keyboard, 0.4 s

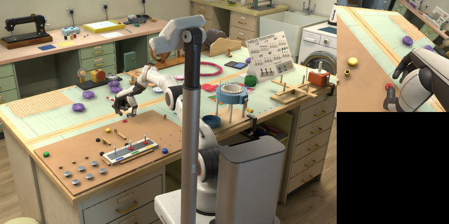R -239 996 1921, -5 99 -11, -89 1 46, 14, tips 25 42 154, 25 92 156, 9 62 105, -14 57 94, -30 55 84. Base. Camera 1042, 0 45 89, 100 0 0

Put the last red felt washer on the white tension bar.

> f5 w5 q1
